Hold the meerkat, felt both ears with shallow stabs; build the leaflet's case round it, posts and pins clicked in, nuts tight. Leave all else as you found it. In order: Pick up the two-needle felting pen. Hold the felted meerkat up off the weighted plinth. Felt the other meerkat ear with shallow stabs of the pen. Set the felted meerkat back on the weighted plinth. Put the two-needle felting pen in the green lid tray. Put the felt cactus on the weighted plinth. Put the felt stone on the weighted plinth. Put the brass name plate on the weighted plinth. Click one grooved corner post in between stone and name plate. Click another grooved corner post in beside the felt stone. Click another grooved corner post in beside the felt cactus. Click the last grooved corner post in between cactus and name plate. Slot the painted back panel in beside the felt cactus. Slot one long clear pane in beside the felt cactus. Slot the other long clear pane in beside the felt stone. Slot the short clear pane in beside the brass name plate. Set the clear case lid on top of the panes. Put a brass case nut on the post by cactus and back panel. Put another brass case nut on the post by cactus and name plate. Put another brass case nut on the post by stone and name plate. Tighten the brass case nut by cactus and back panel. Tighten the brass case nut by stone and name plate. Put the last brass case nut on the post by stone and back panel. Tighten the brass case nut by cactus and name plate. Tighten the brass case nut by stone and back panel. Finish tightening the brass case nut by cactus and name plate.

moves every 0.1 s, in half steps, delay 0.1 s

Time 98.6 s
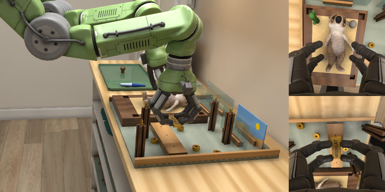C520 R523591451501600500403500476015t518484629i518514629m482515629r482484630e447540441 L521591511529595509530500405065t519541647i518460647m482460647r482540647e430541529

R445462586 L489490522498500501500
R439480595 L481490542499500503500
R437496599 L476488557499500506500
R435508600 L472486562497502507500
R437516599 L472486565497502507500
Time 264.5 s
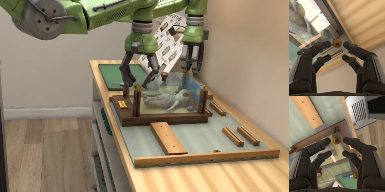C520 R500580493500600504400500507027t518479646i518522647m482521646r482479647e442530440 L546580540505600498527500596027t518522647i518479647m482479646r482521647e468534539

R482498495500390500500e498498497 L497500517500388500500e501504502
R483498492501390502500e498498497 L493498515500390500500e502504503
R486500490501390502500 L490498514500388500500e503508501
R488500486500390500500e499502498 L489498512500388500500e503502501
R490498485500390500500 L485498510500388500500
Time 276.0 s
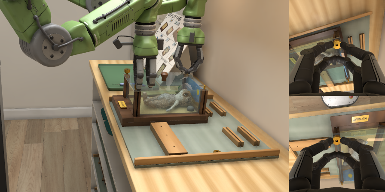C520 R504581489505600501486500599013t518486646i518515646m482504642r482494643e445545442 L542581537500600494600500492012t519514645i518486645m482495642r482505642e465529538

R498496497500528500500 L493496500502528499500
R498498494500540500500 L491496501500540500500
R495498493500544500500 L491496501500546500500
R495498493498546501500i499467482 L492496503502546499500
R495498493498546501500i499467481 L491496504502546499500
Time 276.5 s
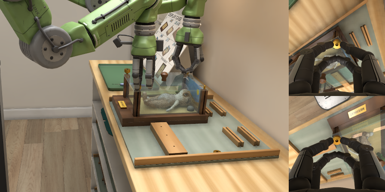C520 R504581488505600499518500598013t518486646i518515646m482504642r482494643e445546442 L540581537498600495592500462012t519514645i518485645m482495642r482505642e465528538

R497498499500496500500t501523488i499467482 L497498499500496500500
Ri499467482
Ri499467482
Ri499467482
Ri499467482
Ri499467482
R494498499500510500500i499467482
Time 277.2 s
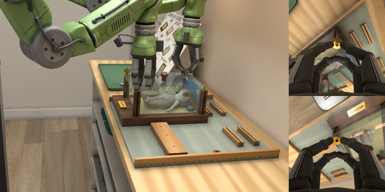C520 R504581487505600499521500598013t519486646i518515646m482504642r482494643e445546443 L540581537498600495592500460012t519514645i518486645m482495642r482505642e465528538

R493496497500524500500i499467482e500496500
R493496497500536500500i499467482
R492496496500542500500i499467481
R492496496500546500500i499467482
R492496496502546499500i499466481
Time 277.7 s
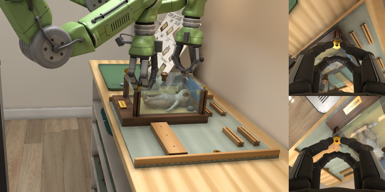C520 R504581486505600498543500590013t518486646i518515646m482504642r482494643e445546442 L540581537498600495592500460012t519514645i518485645m482495642r482505642e464527538

R492496496502546499500i499467482
R492496496500548500500i499467481
R491496497500548500500i499467481
R491498497500546500500i499466481
R491496497500546500500i499466481 Lt500467480i499547465
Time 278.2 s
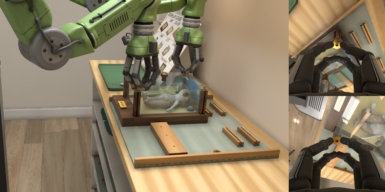C520 R502581485504600496578500563013t518486646i518515646m482504642r482494643e444547442 L540581537498600495592500460012t519514645i518485645m482495642r482505642e464527538

R491496497500546500500i499467482
R490498500500546500500i499467482
R490498500503546501500i499466481
R492496498503538501500i498466481
R494498499500524500500i498466481
